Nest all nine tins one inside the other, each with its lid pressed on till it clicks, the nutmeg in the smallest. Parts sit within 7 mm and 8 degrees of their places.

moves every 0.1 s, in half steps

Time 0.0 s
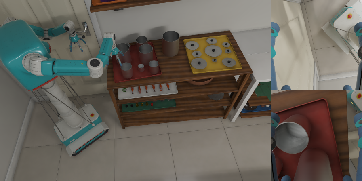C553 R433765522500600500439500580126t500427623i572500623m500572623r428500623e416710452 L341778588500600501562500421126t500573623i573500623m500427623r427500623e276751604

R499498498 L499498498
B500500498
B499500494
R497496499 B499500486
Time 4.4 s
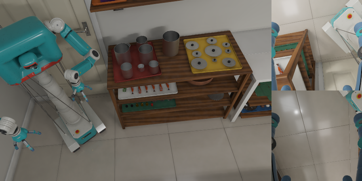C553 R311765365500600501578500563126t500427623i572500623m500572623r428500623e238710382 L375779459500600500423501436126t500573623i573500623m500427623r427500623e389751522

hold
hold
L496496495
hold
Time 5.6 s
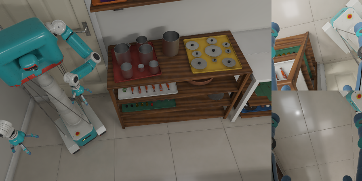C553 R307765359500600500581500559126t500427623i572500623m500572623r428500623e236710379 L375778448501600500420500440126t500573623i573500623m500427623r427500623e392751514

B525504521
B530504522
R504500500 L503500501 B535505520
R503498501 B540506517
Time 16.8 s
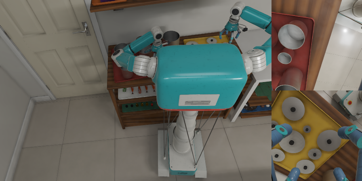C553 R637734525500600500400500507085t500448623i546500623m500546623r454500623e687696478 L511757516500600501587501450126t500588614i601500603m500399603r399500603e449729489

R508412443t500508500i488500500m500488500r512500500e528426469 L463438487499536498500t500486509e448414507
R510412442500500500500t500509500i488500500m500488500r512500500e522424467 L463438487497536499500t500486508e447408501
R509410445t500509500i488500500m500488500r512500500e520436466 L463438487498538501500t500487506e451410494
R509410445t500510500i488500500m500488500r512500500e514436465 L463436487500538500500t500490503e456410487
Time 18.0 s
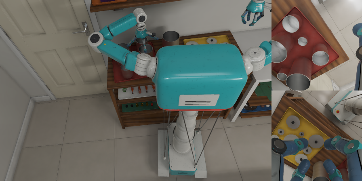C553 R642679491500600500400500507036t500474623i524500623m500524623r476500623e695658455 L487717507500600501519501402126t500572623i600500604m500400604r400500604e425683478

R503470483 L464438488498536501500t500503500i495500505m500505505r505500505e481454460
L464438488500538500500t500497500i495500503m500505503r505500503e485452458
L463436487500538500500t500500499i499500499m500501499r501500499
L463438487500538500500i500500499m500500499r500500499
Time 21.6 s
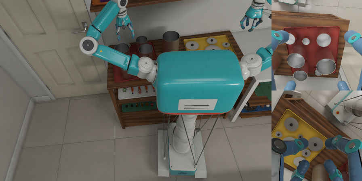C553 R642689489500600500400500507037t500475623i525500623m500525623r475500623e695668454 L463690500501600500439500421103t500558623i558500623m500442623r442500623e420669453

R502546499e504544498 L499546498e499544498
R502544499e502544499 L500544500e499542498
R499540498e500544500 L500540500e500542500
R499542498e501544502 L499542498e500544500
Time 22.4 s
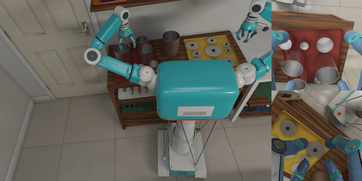C553 R642709490500600500400500507037t500475623i525500623m500525623r475500623e695687454 L463709500500600500439500421103t500558623i558500623m500442623r442500623e420687453

R499540498e501544502 L499540498e499544503
R500540500e501542502 L499540498e498542501
R500536500e501540502 L499536498e501538502
R499538498e500540500 L500536500e501538502
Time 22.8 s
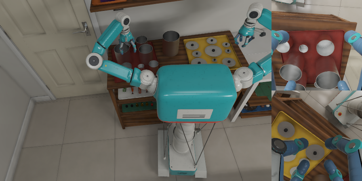C553 R642718490500600500400500507037t500475623i525500623m500525623r475500623e695696455 L463718500500600500439500421103t500558623i558500623m500442623r442500623e420697453

R501538497e501542502 L500538500e501540502
R500540500e501542502 L499540498e500542500
R500540500e501542502 L499540498e501542502
R499540498e501542502 L502540499e499542503
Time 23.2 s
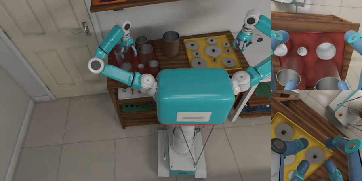C553 R642727490500600500400500507037t500475623i525500623m500525623r475500623e695705455 L463728500500600500439500421103t500558623i558500623m500442623r442500623e420706453

R501536497e501540502 L502538499e501540502
R502538499e501542502 L499538498498500501500e501540502
R500540500e502544504 L499538498e501542502
R500542500e502544504 L500542500e500544500
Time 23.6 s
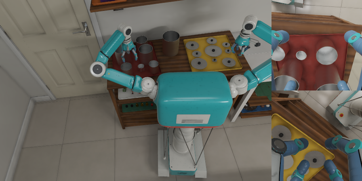C553 R642736490500600500400500507037t500475623i525500623m500525623r475500623e696715456 L463737500500600499439499421103t500558623i558500623m500442623r442500623e420715453

R499542498e501544502 L499544498e499544498
R499542498e502544504 L499542498e498546501
R499538498e502540504 L499536498e499542503
R500534500e501538502 L500534500e500538500
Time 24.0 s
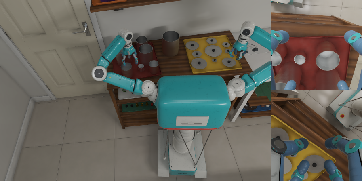C553 R642745490500600500400500507037t500475623i525500623m500525623r475500623e696724456 L463746500500600499439499421103t500558623i558500623m500442623r442500623e419724454

R501538497e501542502 L501538497e499540498
R501540497e502544504 L501538497e499542498
R501536497e502542504 L499536498e500542500
R499530498e500540504 L499530498e501540502
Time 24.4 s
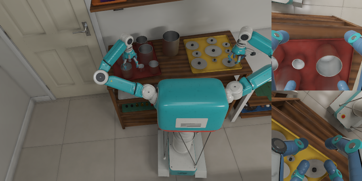C553 R642754490500600500400500507037t500475623i525500623m500525623r475500623e696733457 L463755500500600499439499421103t500558623i558500623m500442623r442500623e419733453

R499522498e499532507 L499522498e501534502
R499514498e500522504 L501514497e500522500
R499506498 L501506497502500499500
R501502497
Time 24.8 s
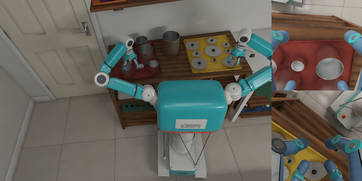C553 R642757489500600500400500507037t500475623i525500623m500525623r475500623e696738458 L463757500501600500439500421103t500558623i558500623m500442623r442500623e420738454

hold
hold
hold
hold
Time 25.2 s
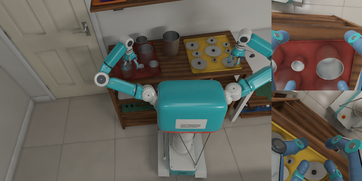C553 R642757489500600500400500507037t500475623i525500623m500525623r475500623e696738458 L463757500501600500439500421103t500558623i558500623m500442623r442500623e420738454

R497498499 L496498497 B503499503
B515499513
B530499528
R498502510 L500502509 B539501545
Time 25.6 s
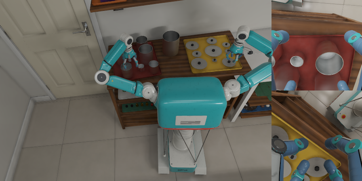C553 R641757496500600500400500506037t500475623i525500623m500525623r475500623e696738466 L462757504501600500440501420103t500558623i558500623m500442623r442500623e419738458

L497502504 B539501552
B531502542
B516504522
hold
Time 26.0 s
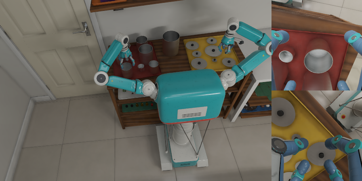C553 R634757519500600499400500495037t500475623i525500623m500525623r475500623e692738494 L455758507501600500449500414103t500558623i558500623m500442623r442500623e418738455

R502496490 L503496492
hold
R502500504 L500500504
hold
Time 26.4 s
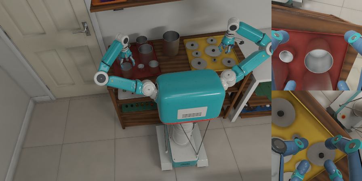C553 R634757519500600500400500495037t500475623i525500623m500525623r475500623e692738494 L455758507501600500449500414103t500558623i558500623m500442623r442500623e418738455

R500496496
hold
hold
R501524515t500504500i495500500m500494500r505500500 L491500528t500507500i507500500m500493500r493500500 B500500500
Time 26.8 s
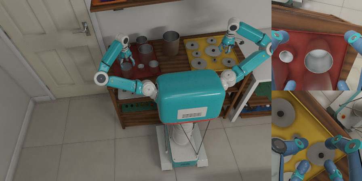C553 R634757519500600500400500495037t500475623i525500623m500525623r475500623e692738494 L456758507501600500449500414103t500558623i558500623m500442623r442500623e418738455

R499552536 L484500560t500513501i516500500m500484500r484500500
R499574554t500504500 L477504588t500516498i518500497m500482497r482500497
R499584558t500504500i496500500r504500500 L474504599
R499588558t500508497i489500495m500488494r511500495 L472504604t500507497
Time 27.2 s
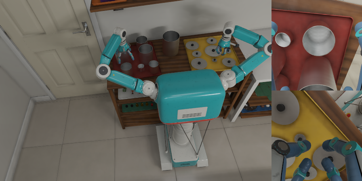C553 R634774530501600499400501495026t500480623i520500623m500519623r480500623e693743497 L450758527501600499449500414126t500574622i576500621m500424621r424500621e421733465

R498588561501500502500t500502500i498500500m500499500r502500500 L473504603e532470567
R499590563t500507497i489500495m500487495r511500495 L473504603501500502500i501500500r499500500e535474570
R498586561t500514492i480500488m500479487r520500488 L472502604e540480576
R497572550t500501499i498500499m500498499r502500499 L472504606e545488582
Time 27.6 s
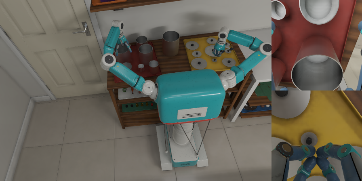C553 R634794544500600499400500495002t500491618i507500617m500506618r493500617e692751503 L445760550501600499449500414126t500577621i577500620m500423621r423500620e429727481

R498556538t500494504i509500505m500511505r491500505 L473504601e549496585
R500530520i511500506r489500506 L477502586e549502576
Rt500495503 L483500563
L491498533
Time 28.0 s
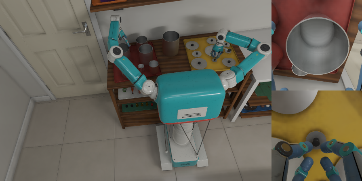C553 R634800548500600500400500495022t500482623i517500623m500517623r483500623e691754505 L441761567501600499449500414126t500577621i577500621m500423620r423500621e440728497

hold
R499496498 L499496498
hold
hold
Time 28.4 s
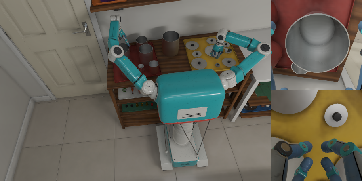C553 R634800548500600500400500495023t500482623i518500623m500518623r482500623e691754505 L440761568500600500449500414126t500577621i577500621m500423620r423500621e441728499

hold
hold
R507498468 L499518498
R515498438 L499540498
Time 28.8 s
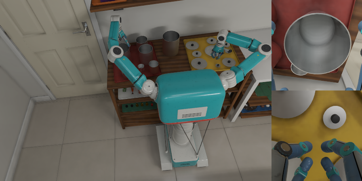C553 R635800544500600500400500495023t500482623i518500623m500518623r482500623e692754504 L440764568500600500449500414126t500577621i577500621m500423620r423500621e440728498

R519496427 L497556495
R516496435 L498562496
R508498461 L499554498
L499534498
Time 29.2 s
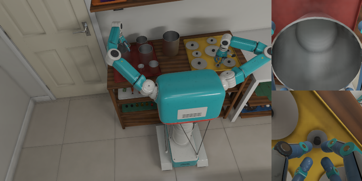C553 R637800533500600500400500495023t500482623i518500623m500518623r482500623e697751493 L440776567500600500449500414126t500577621i577500621m500423620r423500621e436733496

R501496497 L502516499
hold
hold
L499496498
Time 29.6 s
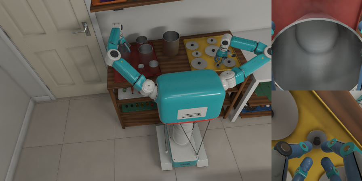C553 R637800533500600500400500495023t500482623i518500623m500518623r482500623e697751493 L440777567500600500449500414126t500577621i577500621m500423620r423500621e435734496

hold
hold
R500498500
hold
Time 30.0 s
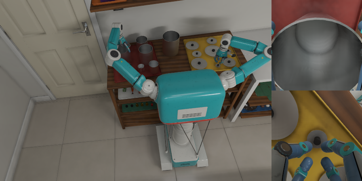C553 R637800533500600500400500495023t500482623i518500623m500518623r482500623e697751493 L440777567500600500449500414126t500577621i577500621m500423620r423500621e435734496

R500498500
hold
hold
R500520496 L499498498t500494503i496500503m500503502r504500503
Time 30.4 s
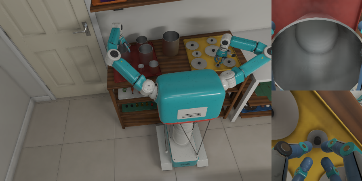C553 R637800533500600500400500495023t500482623i518500623m500518623r482500623e697751493 L440777567500600500449500414126t500577621i577500621m500423620r423500621e435734496

R501542493 L499500498t500487503i488500503m500511503r512500503
R502544495 L499500498501500502500t500488502i487500502r513500502
R501534497501500502500e501502497 Lt500493500i494500500r505500500
R501518497 Lt500498502i490500504m500512504r510500504
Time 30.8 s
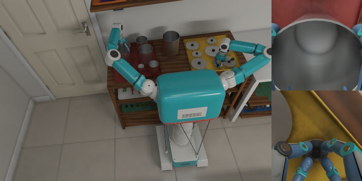C553 R637809532500600500400500495023t500482623i518500623m500518623r482500623e698753493 L440778568500600500449500414126t500569622i570500622m500429622r430500622e435734496

Lt500482505i465500506m500537505r535500506
Lt500465504i441500499m500559498r559500499
R500498500 L502496499t500459503i435500495m500564494r565500495
L501488497
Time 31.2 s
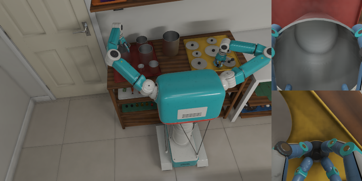C553 R638810532500600500400500495023t500482623i518500623m500518623r482500623e698753493 L440778567500600500449500414124t500569624i569500624m500432623r431500624e435734496

L505480496t500460502
L520470486e504482489
L537472476i437501494r563501494
L540490472
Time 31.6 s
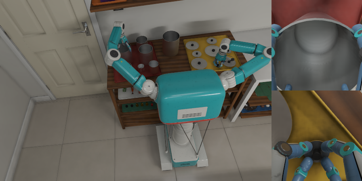C553 R638810532500600500400500495023t500482623i518500623m500518623r482500623e698753493 L445773564499600500449500414124t500569624i569500624m500431623r431500624e435731494

L532514478
L518522487
L506518495i437501494r563501494
Li437501494r563501494
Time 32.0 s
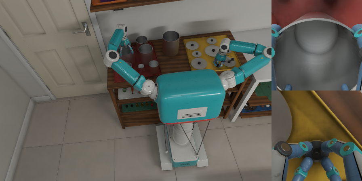C553 R638810533500600500400500495023t500482623i518500623m500518623r482500623e698753493 L448778562499600500449500414124t500569624i569500623m500431623r431500624e433732492

Li437501494r563501494
L501500497i437502494r563502494
Li437502494r563502494
Li437502494r563502494
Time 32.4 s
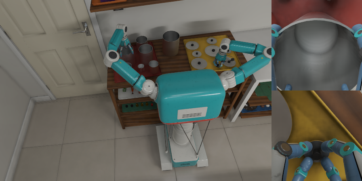C553 R638810532500600500400500495023t500482623i518500623m500518623r482500623e698753493 L448778562500600500449500414124t500569624i569500623m500431623r431500624e433732492

Rt500504500i496500500m500495500r504500500 Lt500470504i451502501m500549501r549502501
Rt500505500i495500500m500494500r505500500 L499502498t500490503i483501504m500517504r517501504
R499498498t500505500i495500500r505500500 Lt500501500i501500500m500499500r499500500
Rt500505500i495500500m500495500r505500500 Lt500502500i502500500m500498500r498500500
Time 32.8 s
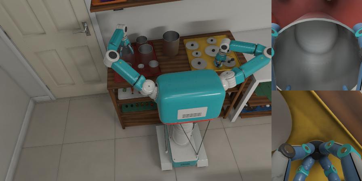C553 R638810532500600500400500495013t500487623i514500623m500513624r486500623e698753493 L448778562500600500449500414126t500571623i571500623m500429623r429500623e433732492

Rt500508496i488500494m500487493r512500494 Lt500502500i502500500m500497500r498500500
Rt500517489i475500483m500474482r526500483 Lt500503499i503500499m500497499r497500499
Rt500523483i469500474m500467472r532500473 L500498500t500507496i507500496m500493496r493500496
Rt500518488i475500481m500473480r527500480 L500482500t500508496i508500496m500493497r492500496
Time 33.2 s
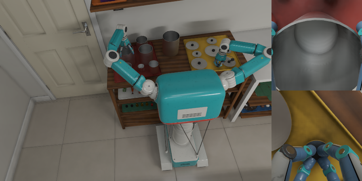C553 R637810532500600500400500495008t500489622i510500622m500510622r489500622e698753493 L448778562499600500449500414126t500575622i575500622m500425622r425500622e433732492

Rt500515490i479500485m500477484r523500484 L501462497t500505497i505500497m500495497r495500497
R502488499t500516489i477500484m500475482r524500483 L501456497t500501499i502500499m500498499r498500499
R499476503t500517489i476500483r525500482 L502460499t500499500
R489468523t500517488i476500482m500474481r526500481 L500476500
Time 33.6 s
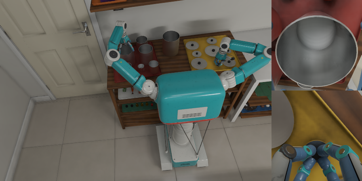C553 R637807533500600500400500495008t500489622i510500622m500510622r489500622e698752493 L448771562500600500449500414126t500580619i580500619m500421619r420500619e435730492

R479466545t500518488i475500482m500473480 L499490498
R476474553
R481484544i475500481m500473479r527500480
R489492523
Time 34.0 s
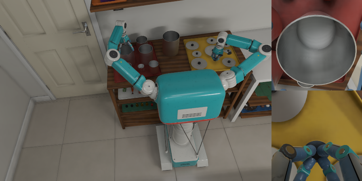C553 R633803543499600500400499495007t500489622i510500622m500510622r489500622e693754503 L448770562500600500449500414126t500579619i580500619m500421619r420500619e435730492

R496496506
hold
hold
hold
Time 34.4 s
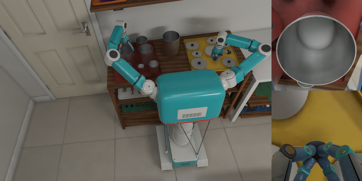C553 R633802544500600500400500495007t500489622i510500622m500510622r489500622e693754504 L448770562500600500449500414126t500579619i580500619m500421619r420500619e435730492

L495472509502502499500t500496502i496500502m500503502r504500502
L489450523503504501500t500489504i488500504m500511504r512500504e527484520
L477458550508510503500t500489504m500511504e538488538
L464480574513514505500t500492502m500510502r509500502
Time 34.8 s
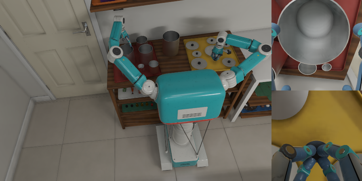C553 R633802544499600500400499495007t500489622i510500622m500510622r489500622e693754503 L445762570499600504445503417126t500570623i570500623m500430623r430500623e440728497

L454494586517516508500t500496501i488500501m500512501r512500501
L456498585520516510500t500498500i487500500m500513500r513500500
L459496581524514513500t500497500i488500500m500512500r512500500
L460500579528514513500t500491500i488500500m500512500r512500500
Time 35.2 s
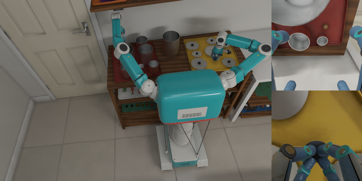C553 R633802544500600500400500495007t500489622i510500622m500510622r489500622e693754503 L436762587494598517436509424111t500566623i558500623m500442623r442500623e450732510

L462514573528516513500t500490500i487500500m500512500r512500500
L465534563523516511500t500490500i488500500m500512500r512500500
L474560548514516507500t500491500i488500500m500512500r512500500
L484584532504516505500t500491500i488500500m500512500r512500500
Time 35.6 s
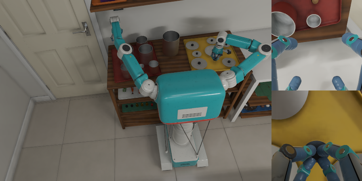C553 R633802544499600500400499495007t500489622i510500622m500510622r489500622e693754503 L429773602490593534426516435082t500553623i543500623m500457623r457500623e454741516

L489596519498512501500t500491500i488500500m500512500r512500500
L494594507495508498500t500491500i495500500m500505500r505500500
L498580501494504496500t500491500i495500500m500505500r505500500e493532503
L499558498496502497500t500488500
